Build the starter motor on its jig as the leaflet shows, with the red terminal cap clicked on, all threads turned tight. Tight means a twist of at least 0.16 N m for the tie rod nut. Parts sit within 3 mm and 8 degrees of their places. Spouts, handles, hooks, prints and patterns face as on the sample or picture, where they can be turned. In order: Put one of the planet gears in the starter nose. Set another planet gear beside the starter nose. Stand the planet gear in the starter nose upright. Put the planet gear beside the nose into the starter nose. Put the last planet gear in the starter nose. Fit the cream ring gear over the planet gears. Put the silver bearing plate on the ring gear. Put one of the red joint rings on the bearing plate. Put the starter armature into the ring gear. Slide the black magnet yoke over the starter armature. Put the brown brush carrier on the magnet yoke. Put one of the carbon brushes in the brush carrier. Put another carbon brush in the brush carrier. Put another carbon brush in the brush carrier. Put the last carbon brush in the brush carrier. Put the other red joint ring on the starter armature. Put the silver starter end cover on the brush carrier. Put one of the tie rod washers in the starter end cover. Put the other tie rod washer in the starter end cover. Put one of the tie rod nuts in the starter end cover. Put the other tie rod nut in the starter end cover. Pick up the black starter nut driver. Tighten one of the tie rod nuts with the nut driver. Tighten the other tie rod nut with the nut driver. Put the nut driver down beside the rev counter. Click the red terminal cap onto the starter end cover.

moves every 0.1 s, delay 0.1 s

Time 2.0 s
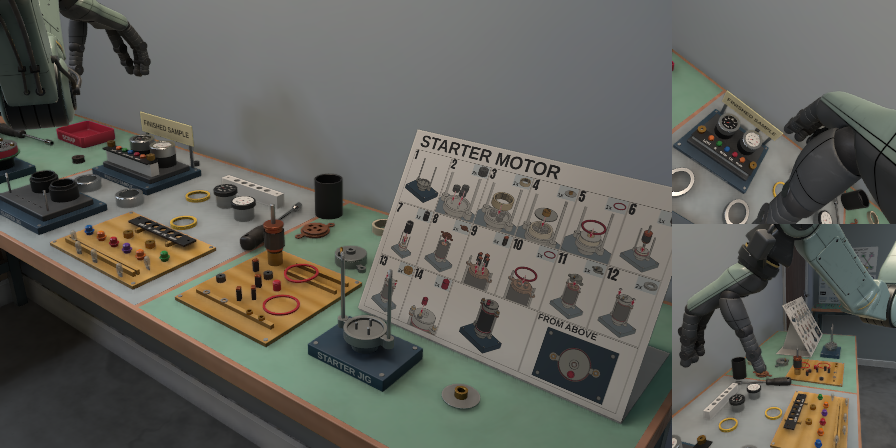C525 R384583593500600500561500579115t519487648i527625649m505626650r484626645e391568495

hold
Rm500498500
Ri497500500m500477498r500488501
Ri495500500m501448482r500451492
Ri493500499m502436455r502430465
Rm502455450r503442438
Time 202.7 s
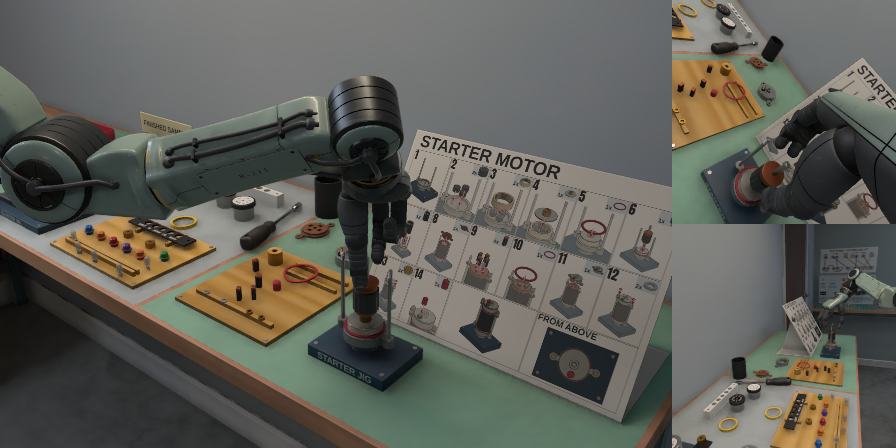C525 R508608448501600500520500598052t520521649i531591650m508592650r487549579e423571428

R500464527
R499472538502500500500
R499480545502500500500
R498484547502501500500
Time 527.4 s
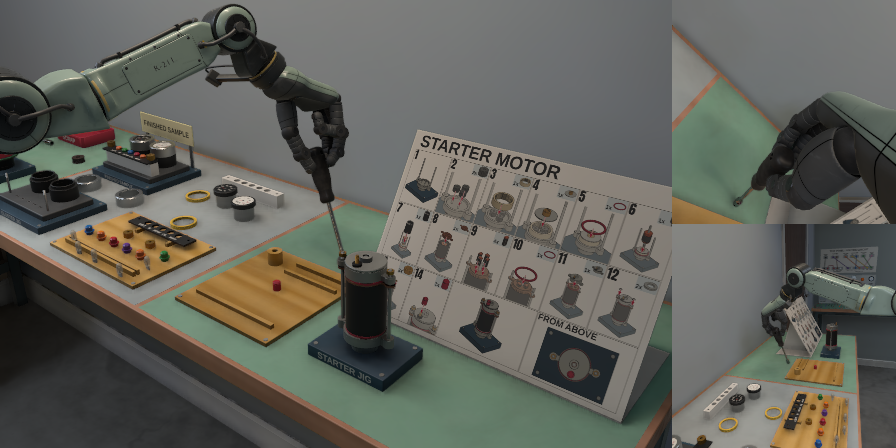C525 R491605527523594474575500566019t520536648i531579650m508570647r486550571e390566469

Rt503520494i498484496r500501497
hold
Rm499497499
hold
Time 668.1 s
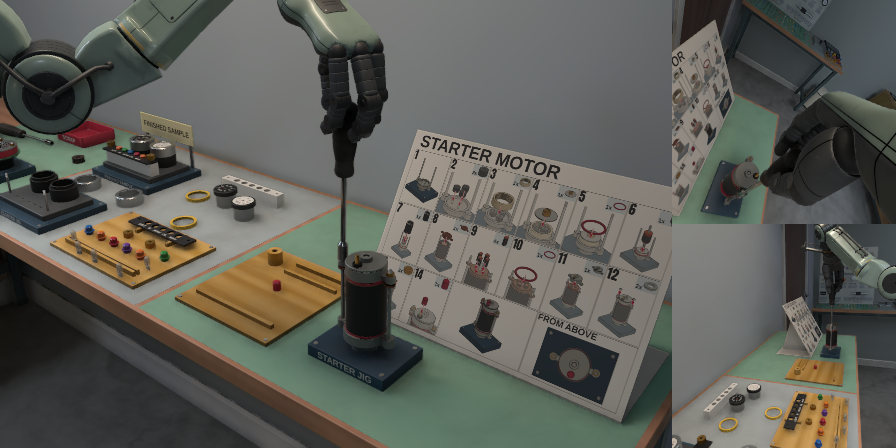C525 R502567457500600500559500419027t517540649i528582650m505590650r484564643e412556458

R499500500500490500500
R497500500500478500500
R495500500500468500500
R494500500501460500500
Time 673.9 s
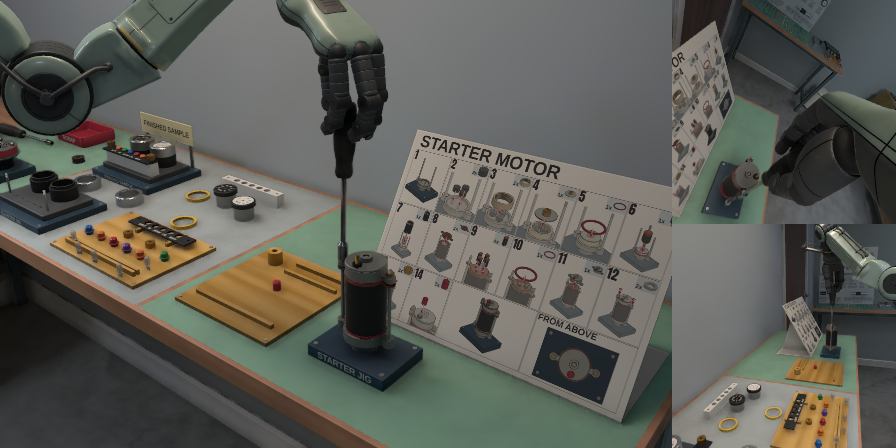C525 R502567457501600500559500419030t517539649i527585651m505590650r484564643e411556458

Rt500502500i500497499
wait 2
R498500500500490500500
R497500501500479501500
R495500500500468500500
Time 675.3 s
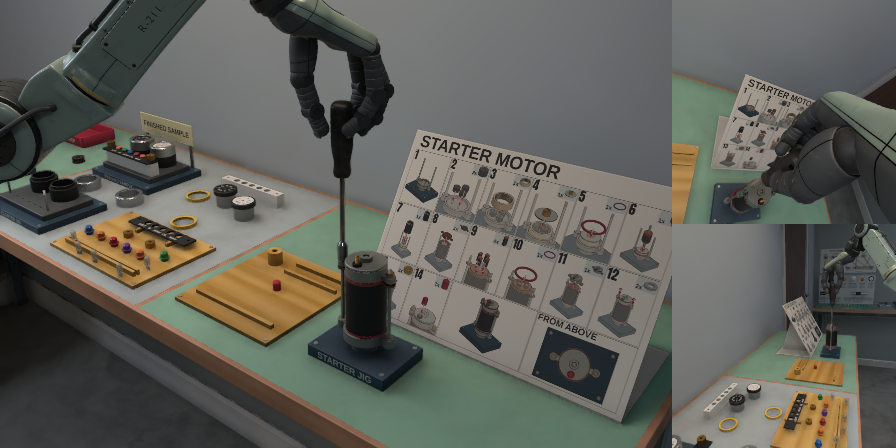C525 R497567455500600499585500552026t517541649i527582650m505590650r484564643e406563437

R499500494501455501500
R500499494501460501500
R500499495501468500500
R500499497501480500500
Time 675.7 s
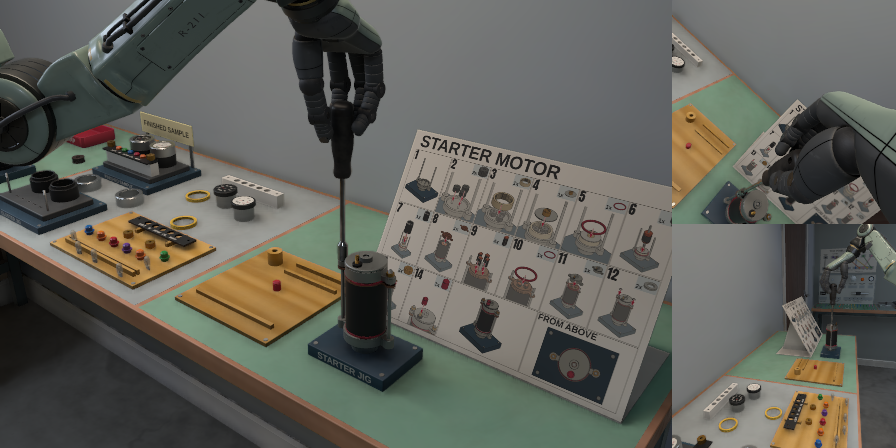C525 R497567453500600500546500589026t517541649i527582650m505590650r484564643e414556432

R500500499500492501500
R499500500500498501500
R499500500
hold
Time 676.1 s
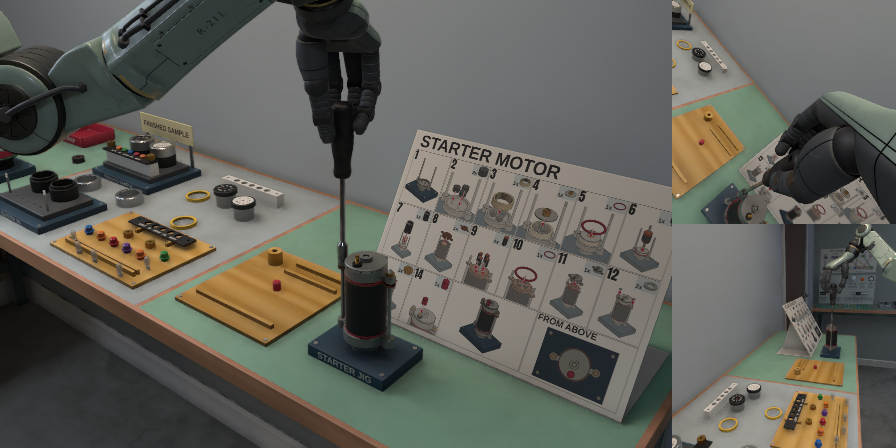C525 R497567453500600500534500594026t517541649i527582650m505590650r484564643e418553430

Rt500506499i500497500m500495500
hold
Rt500506499i500497500
Rt501509498i500497500m500495499
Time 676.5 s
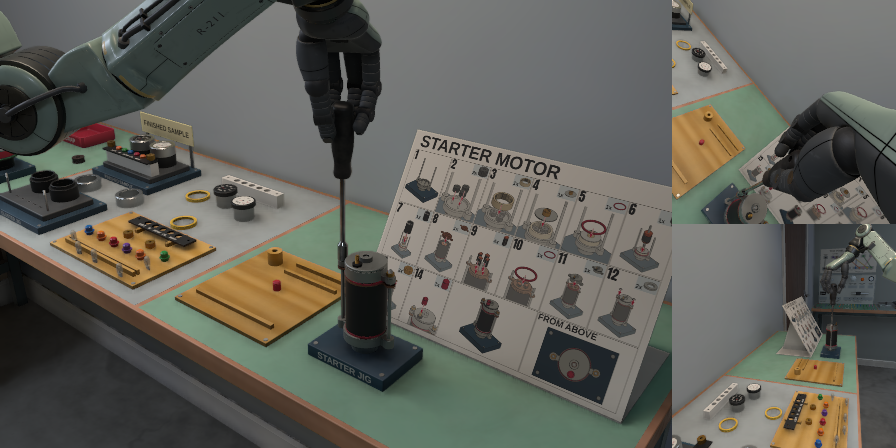C525 R497567453500600500534500594021t518544649i527579650m505588650r484564643e418553430

Rt501510498i500497500m500494499
Rt501511497i500497500m500493498
Rt501513496i500497500m501493498
Rt500511497i500497500
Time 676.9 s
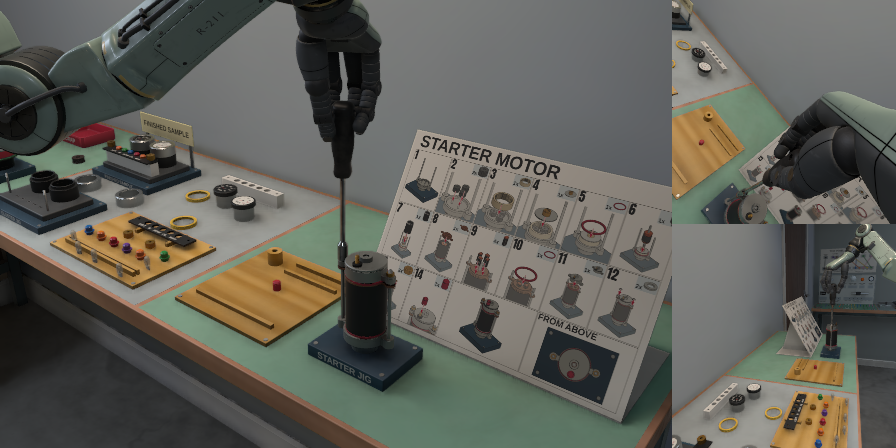C525 R497567453500600500534500594017t519546649i527577650m505588651r484564643e418553430

Ri500497500
hold
hold
hold
R500500502500510500500
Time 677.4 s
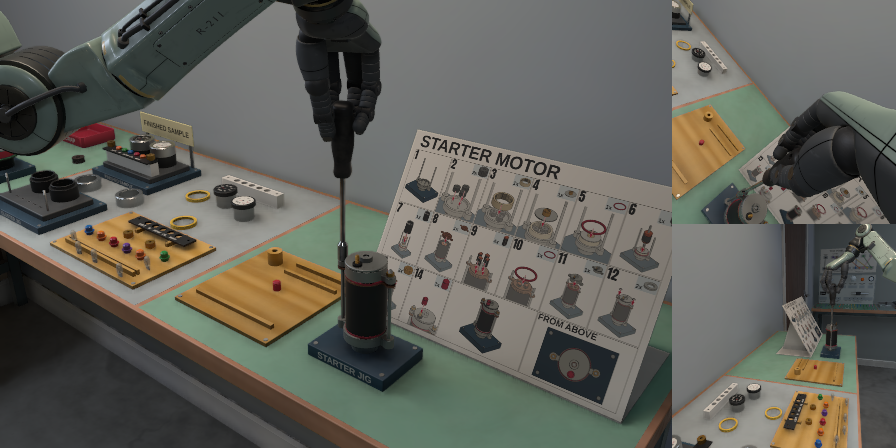C525 R497567453500600500534500594016t519547649i528576651m505589651r484564643e418553430

R500500503500522500500
R500500504500533500500
R500500506500540500500
R501500507499544500500
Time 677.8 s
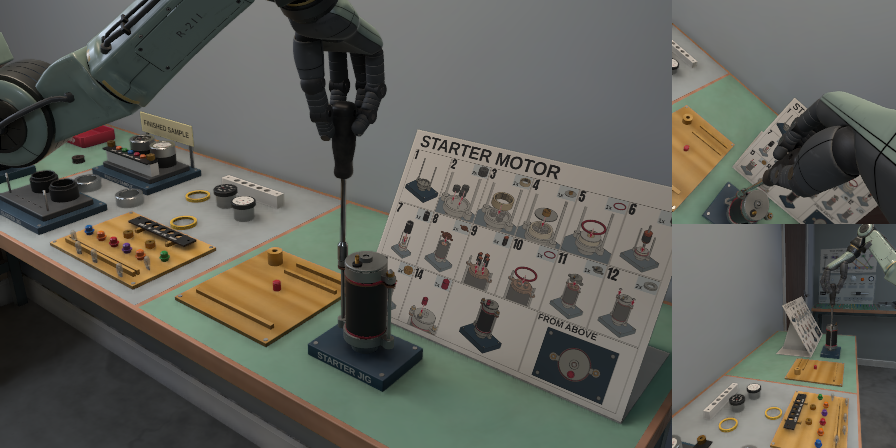C525 R497567454499600500560500580016t519547649i528576651m505589651r484564643e412558432

R502500506499545500500
R503501505499545499500
R504500505499545499500
R505500504499545500500
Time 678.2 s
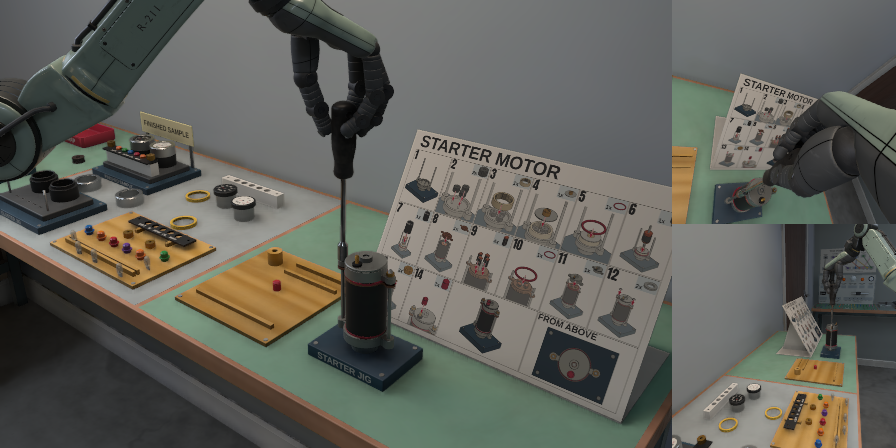C525 R498567456499600501597500524016t519547649i528576651m505589651r484564643e404564440

R506500503499545500500
R506500502499545500500
R507500502499545500500
R506500501499540500500
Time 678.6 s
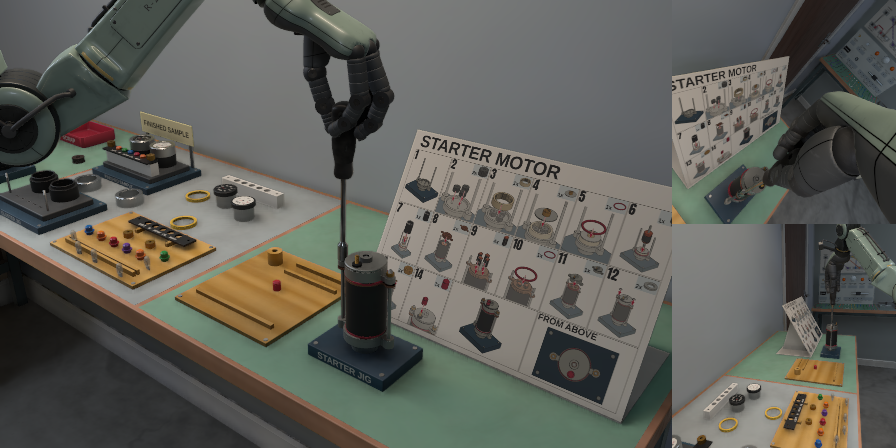C525 R500567457500600501586501450016t519547649i528575651m505589651r484564643e407561453

R504500500499532500500
R502500499499521500500
hold
hold
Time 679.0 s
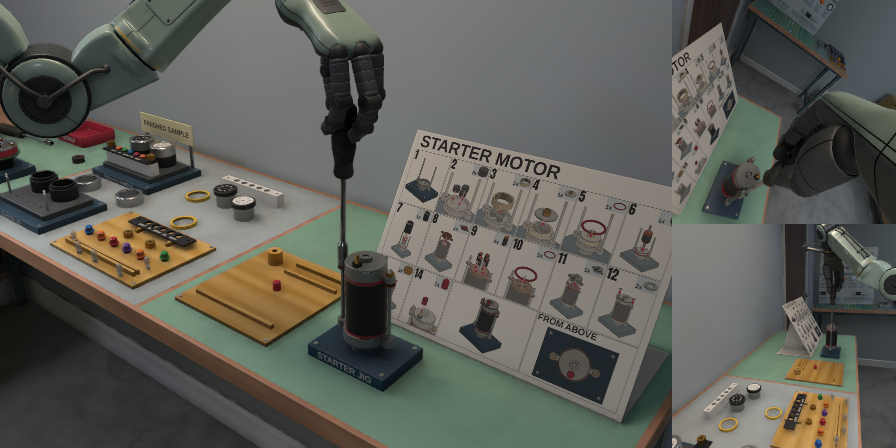C525 R502567457501600500560500420016t519547649i528575651m505589651r484564643e411557457

R500500500
hold
hold
hold
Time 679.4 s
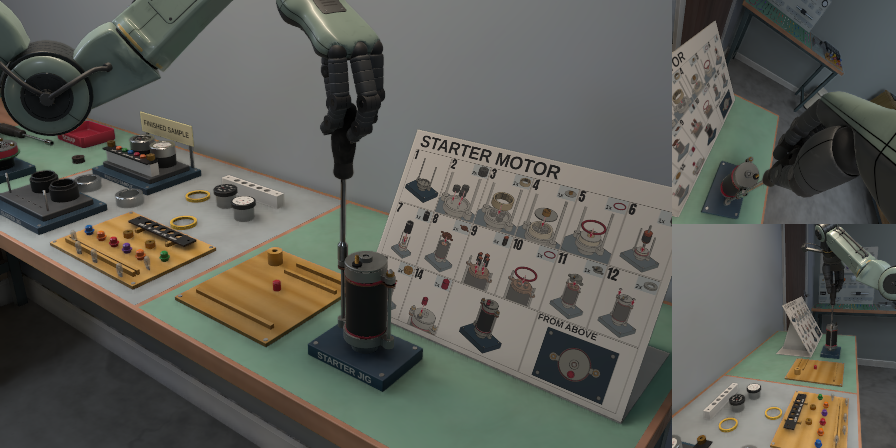C525 R502567457500600500559500419016t519547649i528575651m505589651r484564643e411556458

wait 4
Rt499492501i500503500m500501499
Rt500493501m500503499
Rm500503499
Rt500493500i500504500m500501499
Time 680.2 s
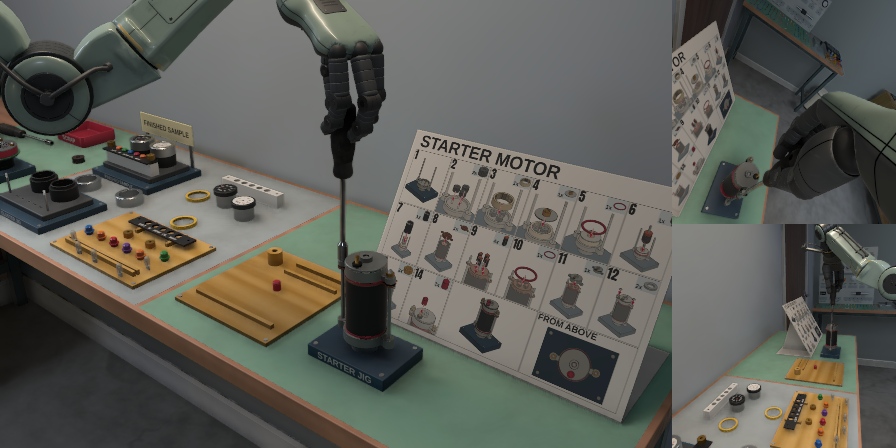C525 R502567457500600500559500419022t518543649i528577650m505590650r484564643e411556458

Rt499494500i500502500m500499500
Rt499498500i500502500
Rt499502500m500499501
Rt500504499m500499500
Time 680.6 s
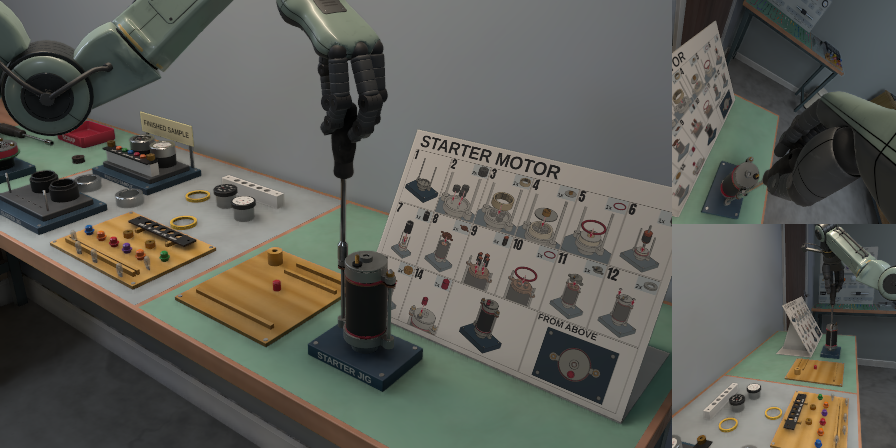C525 R502567457500600500559500419030t518537650i528581651m505591650r484564643e411556458

Ri500501499m500499500
hold
hold
hold
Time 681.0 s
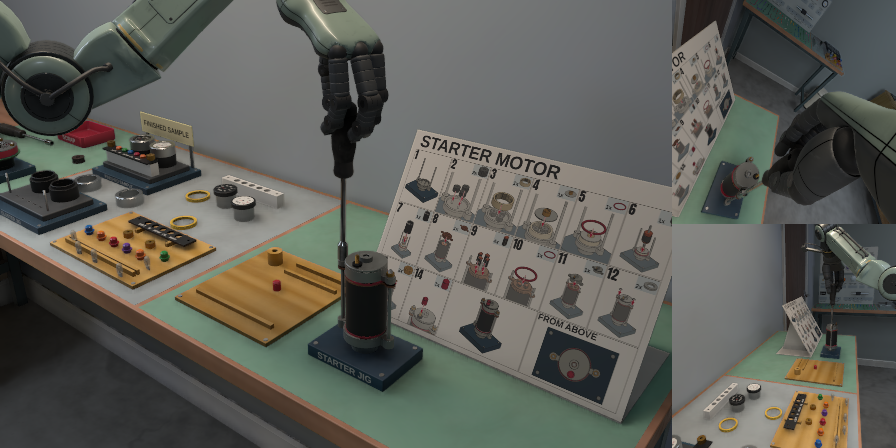C525 R502567457500600500559500419026t518540649i528581650m505590650r484564643e411556458

R499500500500490500500
R497500501500479500500
R495500500500468500500
R494499499501459500500
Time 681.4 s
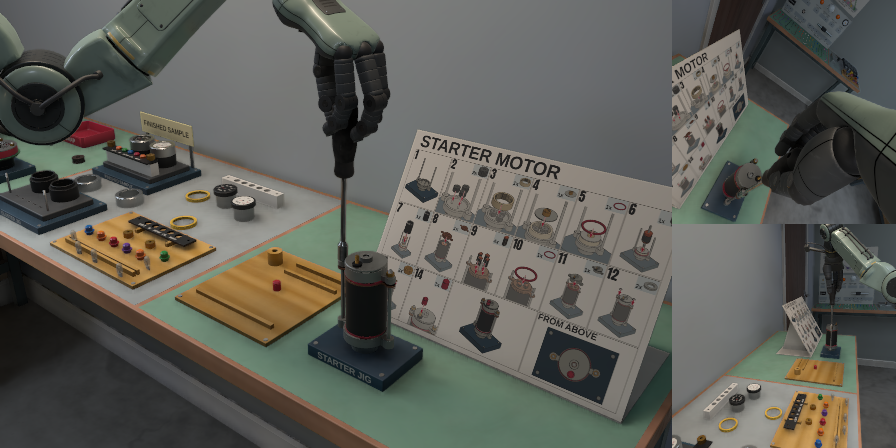C525 R501567458500600500575500434026t518540649i528582650m505590650r484564643e409559456

R494500498501455500500
R494500498500456500500
R495500497500456500500
R496500496501456500500
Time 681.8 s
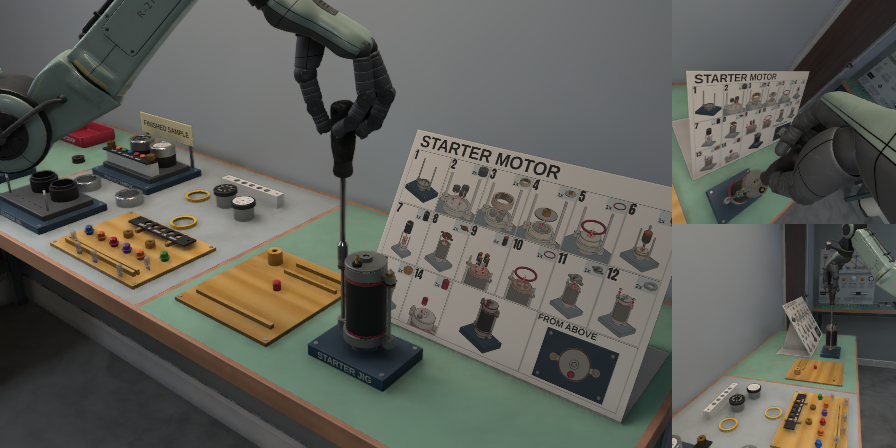C525 R499567457500600499600500503027t518540649i528582650m505590650r484564643e403565444

R496500495501456500500
R497500494501456500500
R498500494501456501500
R499500494501456501500
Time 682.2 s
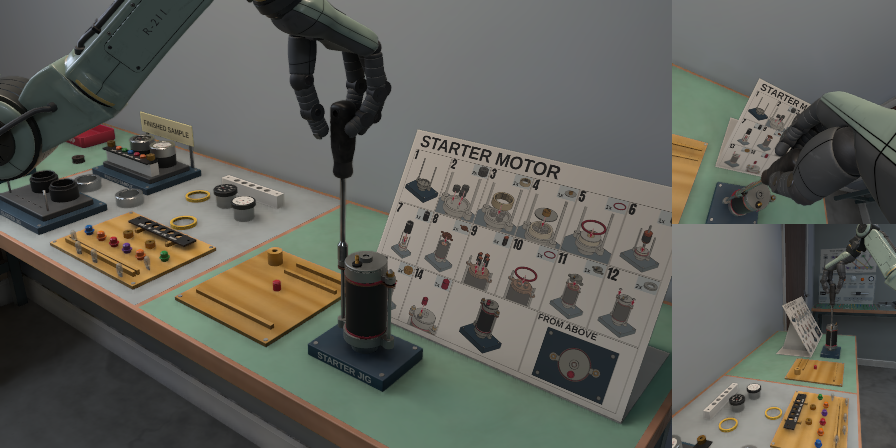C525 R497567455500600499582500558027t518540649i528582650m505590650r484564643e406563437

R500499494501457501500
R500499495501465501500
R500499496501476500500
R500500498501488500500
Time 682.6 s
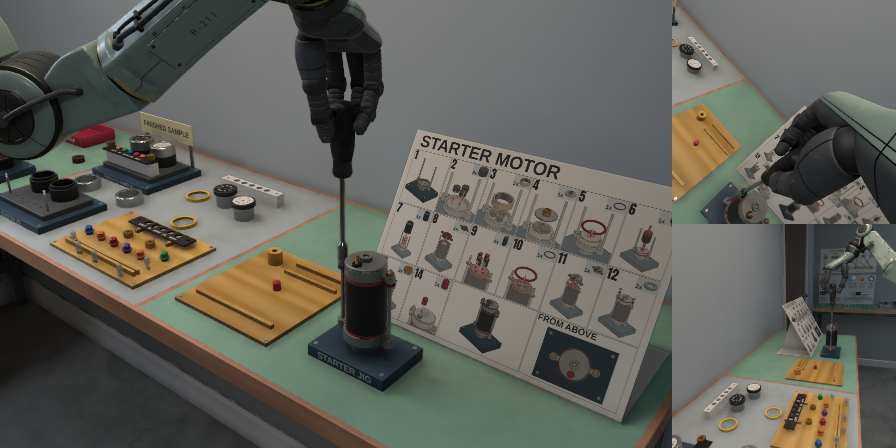C525 R497567453500600500534500594027t518540649i528582650m505590650r484564643e418553430

hold
hold
hold
Rt500507499i500497500m500496500
hold
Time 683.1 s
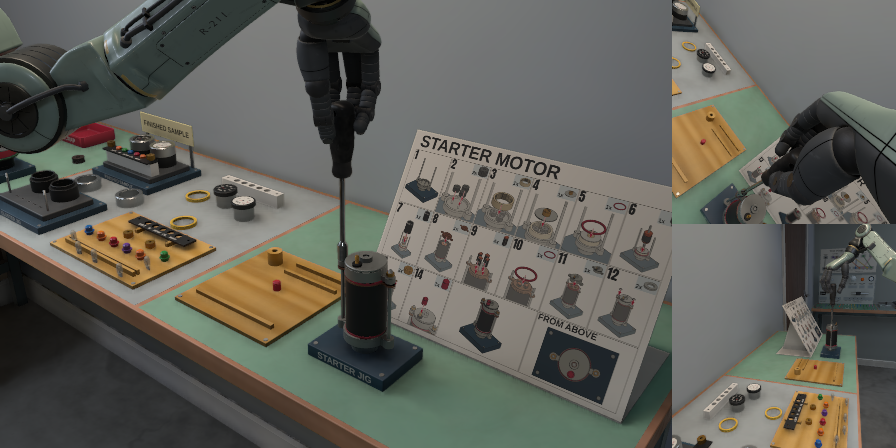C525 R497567453500600500531500595027t518540649i528582650m505590650r484564643e419552430

Rt500506500i500497500
Rt501505500i500497500m500497500
Rt501508499m500495500
Rt501510497i499497500
